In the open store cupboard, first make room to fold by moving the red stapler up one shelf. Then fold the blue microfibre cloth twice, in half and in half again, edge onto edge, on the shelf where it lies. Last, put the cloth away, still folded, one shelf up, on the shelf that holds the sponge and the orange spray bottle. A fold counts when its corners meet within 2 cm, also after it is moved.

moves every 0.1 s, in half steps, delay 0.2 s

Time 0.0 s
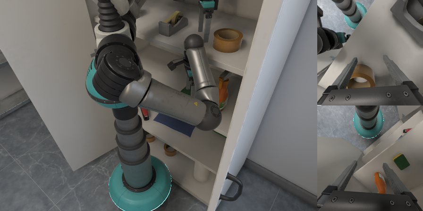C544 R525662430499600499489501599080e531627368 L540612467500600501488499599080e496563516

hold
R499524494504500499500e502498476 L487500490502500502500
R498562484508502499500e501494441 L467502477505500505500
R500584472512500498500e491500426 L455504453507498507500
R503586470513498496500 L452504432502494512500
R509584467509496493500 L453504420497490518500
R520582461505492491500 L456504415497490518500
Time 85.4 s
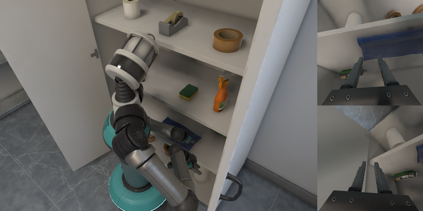C544 R540769403551586506490499599025e516702334 L537783465536581547426494567044e456729467

L512526504
L506524503502502500500
L502522500
L500520500500500502500
L500512500
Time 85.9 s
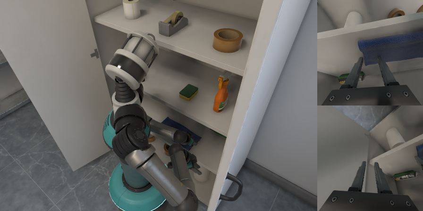C544 R540769403551586506490499599025e516702334 L540790467536580548426493567044e458729466

hold
L498508500498500500500
hold
L498508500498500500489
L496508501
L493508503498500500481
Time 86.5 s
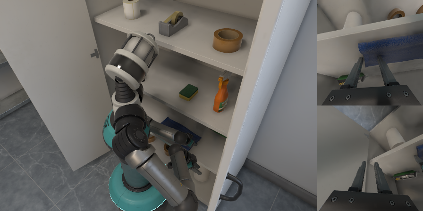C544 R540769403551586506490499599025e516702334 L540791467535580549426492567041e459729466

L493508503
L493508503496502501490
L491510505496502501490
L491510505498500500492
L491510505498500500493e496498512
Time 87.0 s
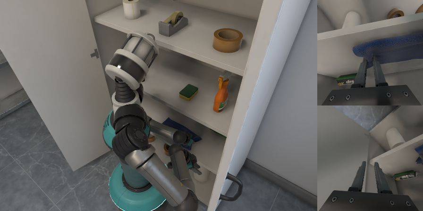C544 R540769403551586506490499599025e516702334 L539790468536580548426493567013e457729467

L491510505498500502495
hold
L491508505
L491498507498500502500
L489486508496500499500
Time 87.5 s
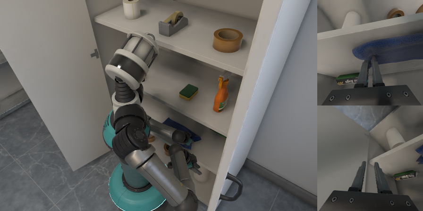C544 R540769403551586506490499599025e516702334 L538790469536580548426494567007e457729469

L491476509496500497500
L493470507498500498500
L493470507499500496500
L493472507497500495500
L497482504
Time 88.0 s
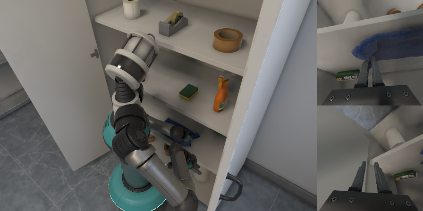C544 R540769403551586506490499599025e516702334 L536784470538581545426497567007e452728472

hold
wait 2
L500500500
L491490507498500498500
L477472521493500493500
L467460531489500490500
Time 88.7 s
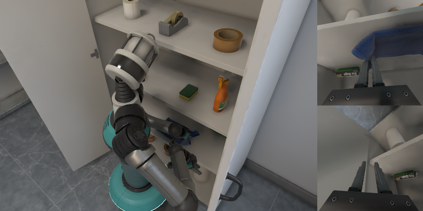C544 R540769403551586506490499599025e516702334 L535782471539581544426499568007e450727474

L465458533490500488500
L463460533490498484500e440464552
L458462536491498482500
L456468538491500480500
L456478536491500480500
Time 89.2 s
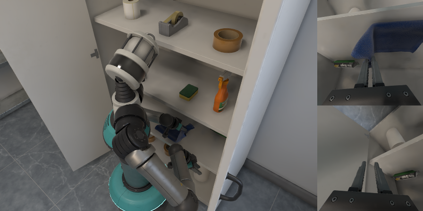C544 R540769403551586506490499599025e516702334 L525771479548579537427513567007e433718487

L458488536489498482500
L458500536489498482500
L458510536489500482500
L460516536489500482500
L467520533487500482500
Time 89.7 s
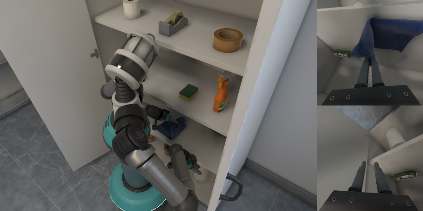C544 R540769403551586506490499599025e516702334 L513768489561573530430532564007e415701495

L471524528485500481500
L474526522485500480500
L477528521483502479500
L481522515486502484500
L491510507
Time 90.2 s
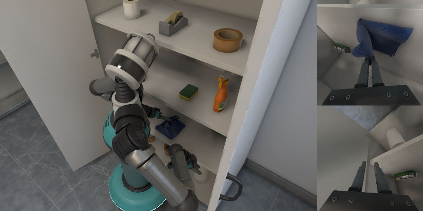C544 R540769403551586506490499599025e516702334 L505774498574565520438553558007e405696486

hold
hold
hold
L500500498
hold
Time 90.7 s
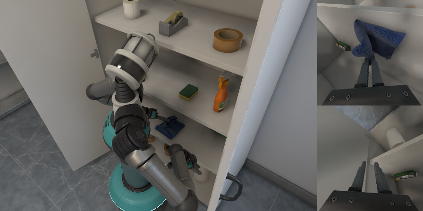C544 R540769403551586506490499599025e516702334 L503776499577562517441558556007e404697483

hold
L495504507493500491500
L490508513487500482500
L488510512483500477500
L490512511483500477500e509532455
L491516509483500479500e518534462
L493520507481500479500
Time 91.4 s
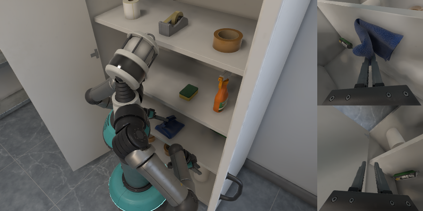C544 R540769403551586506490499599025e516702334 L501778501585552511450571549007e405702474

L493520505481498479500
R500502500 L493518505483498479500
L495510503490500486500
hold
hold
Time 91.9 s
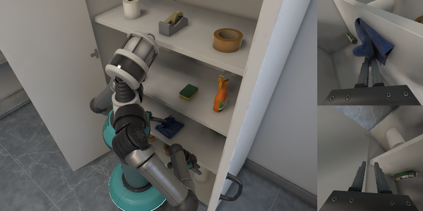C544 R540770403551586506490499599025e515702334 L499783503593536505464586536006e411710469

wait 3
L500500498
hold
L500500498
hold
hold
L500500500500500500519
hold
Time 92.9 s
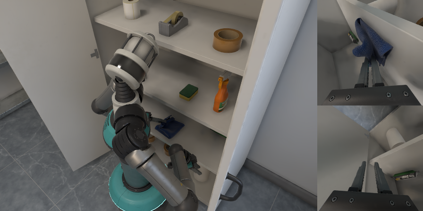C544 R540770403551586506490499599025e515702334 L499783503593536504465587536006e411710469

hold
hold
hold
L483494506505498505500
L464490513513494510500
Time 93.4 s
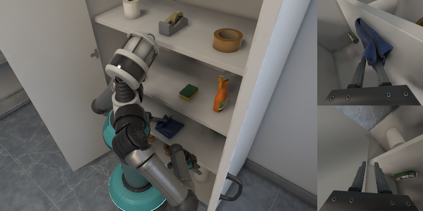C544 R540770403551586506490499599025e515702334 L499783503593536504465587536025e411710469

L462486512516492515500
L470482510520490517500
L479480505521488519500
L486480502523486520500
L488478500523486520500
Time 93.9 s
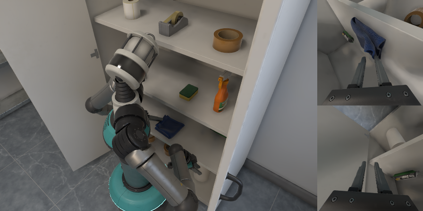C544 R540770403551586506490499599025e515702334 L491780505587546516452576544025e403702464

L488476500523486520500
L492484501516490515500
hold
L500500500
hold
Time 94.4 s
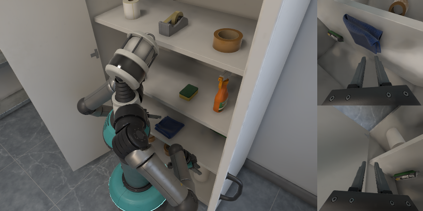C544 R540770403551586506490499599025e515702334 L488774505576555535436558550025e399697457

L500500500500500500510
R493502483500506500500 L503504505505502507500
R481508463498512498500 L507510507514504516500
R475510452497516495500 L509512509517504523500
R475510450497518495500 L508512511517506523500
R475510450498518498500 L506514513517506523500
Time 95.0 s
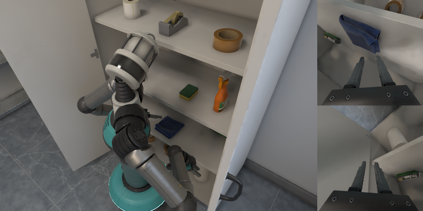C544 R538771398553585502496500600025e512703330 L489776506572558537432549555035e399697462

R475510450498516498500e479498477 L508512511519504523500e512502554
R475510450497516495500e481498479 L508512511519506523500e514502555
R477510454499516496500 L508510511517506523500
R482508469498512498500 L505506507510504516500
R494502487
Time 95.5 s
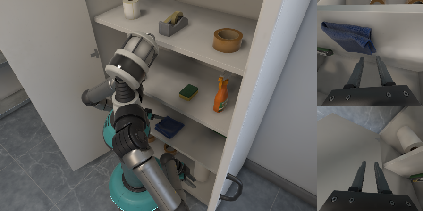C544 R531773384555583492512502599025e505703324 L491779510561566544428523565035e402698476

hold
hold
L504516501
L506530503
L506532503
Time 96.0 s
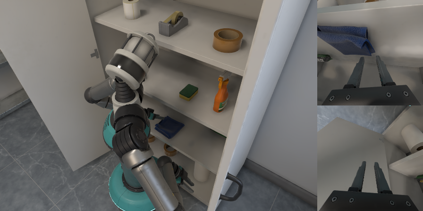C544 R529774381555583489516502599025e504703324 L492780511558568545427517567035e404699478

L504528501
L502522498
L500518498
L498512500
hold
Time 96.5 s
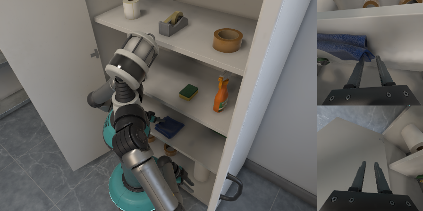C544 R529774381555583489516502599025e504703324 L493787511558568545428517567035e407704474

hold
hold
L502502498500500500493
L505504497500500500484
L505504495
L505502497502498500490
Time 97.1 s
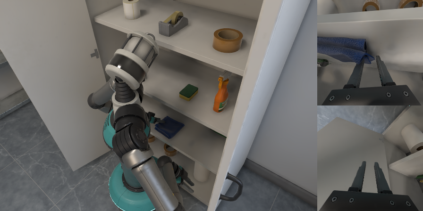C544 R529774381555583489516502599025e504703324 L493789511558568545428518567027e407705474

L505500497500500500490
L505502497500500502493
L505502495500500502495
L505500495500500500500
hold
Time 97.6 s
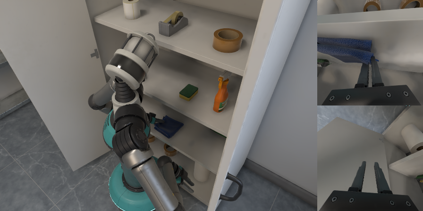C544 R529774381555583489516502599025e504703324 L494789510558568546427517566004e408706473

L502500498
L505484497502500500490
L507468495502500502500
L507460493502500502500e492480527
L507462493504500503500e492482523
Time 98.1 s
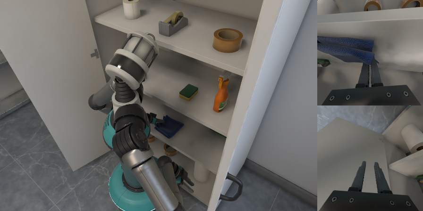C544 R529774381555583489516502599025e504703324 L495786509557567547427516566004e407704474

L505476497e496492512
Le498498502
hold
hold
hold
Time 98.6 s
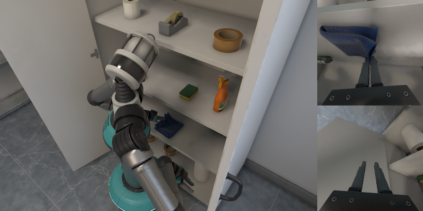C544 R529774381555583489516502599025e504703324 L496780508556568548427514567004e406702477

hold
hold
L502500502
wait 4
L514482488499502506500
L530466474496504514500
L535462469496504516500
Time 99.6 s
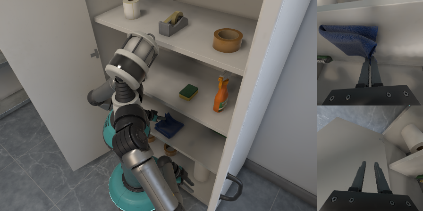C544 R529774381555583489516502599025e504703324 L497780508556568548427514567004e407702479

L535466467500502516500
L538470465504502517500
L542476464508500515500
L544480460512498516500
L547484459514498516500
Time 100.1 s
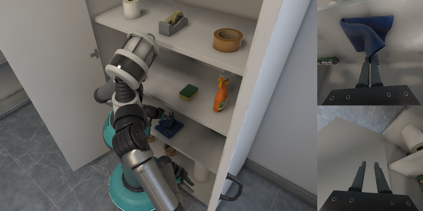C544 R529774381555583489516502599025e504703324 L508769497545576547427501568004e417709484

L547492459514498516500
L545498458513498518500
L544506460513498520500
L544514460511498520500
L544518460511498520500
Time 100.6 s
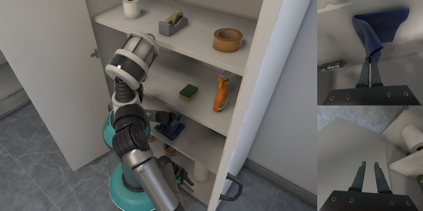C544 R529774381555583489516502599025e504703324 L520767487533576556427483566004e437725472

L542520462513500520500
L535524467515502519500e572512468
L529528472516502517500
L526532476518502515500
L522534477520504515500
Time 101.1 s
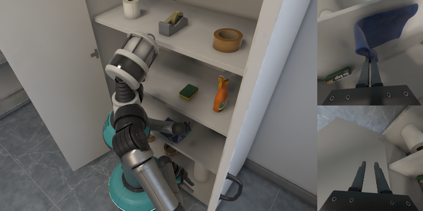C544 R529774381555583489516502599025e504703324 L531773477519572566432461562003e458730461

L521534479522506515500
L519532481520506513500
L512520488511504508500
hold
L500500502500500500500
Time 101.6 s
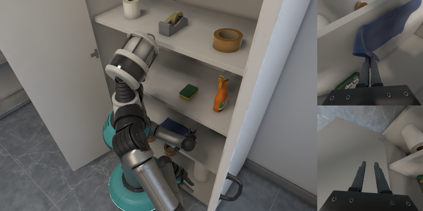C544 R529774381555583489516502599025e504703324 L537782471513560579441441555003e470729453

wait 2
L500500500
hold
L505506495499506496500
L510512489495514491500
L512512488494516489500
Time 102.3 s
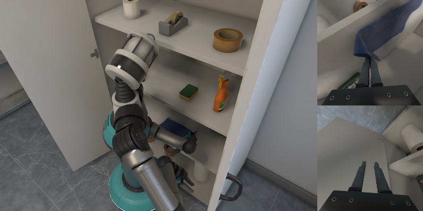C544 R529774381555583489516502599025e504703324 L537782471514561578440442556003e470729453

L512512486494516489528
L508508489495512493500
L503504496
hold
hold
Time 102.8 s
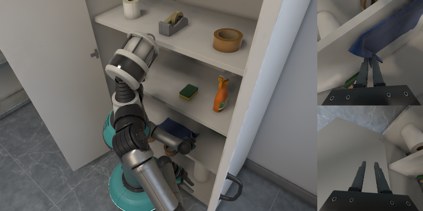C544 R529774381555583489516502599025e504703324 L540785468529562573444450565023e465730456

hold
L502498498
L508486489493498495500
L515474480483494491500
L507464483479492489500
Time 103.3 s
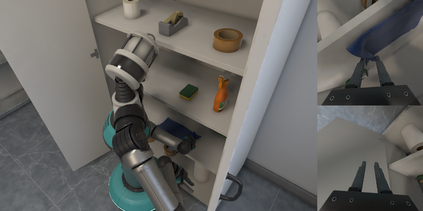C544 R529774381555583489516502599025e504703324 L540784468529563572443450566031e465730456

L495454493480490487500
L481450503477486489500
L476452509479486489500
L483470507487490494500
hold
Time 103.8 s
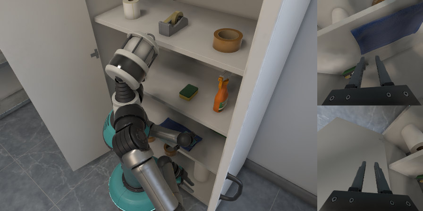C544 R529774381555583489516502599025e504703324 L539773465530573561432471568031e459730457

hold
L500500500
L497500504500500498512e499500510
L472502526497500493500e463496533
L439508556492498489500e419488555
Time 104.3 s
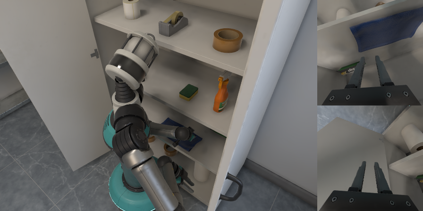C544 R529774381555583489516502599025e504703324 L538770466529575559430475567031e458730457

L425508570490498486500e397478565
L423508569490498486500e397466567
L423510569490498486500e401452568
L425514570490498488500
L425518568490500488500
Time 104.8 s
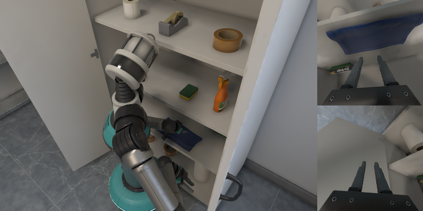C544 R529774381555583489516502599025e504703324 L520772481537576553427488567043e432722475

L425522566490500488500
L425526566490500488500
L430528562490500488500e446426538
L454518540493500493500
L484506514
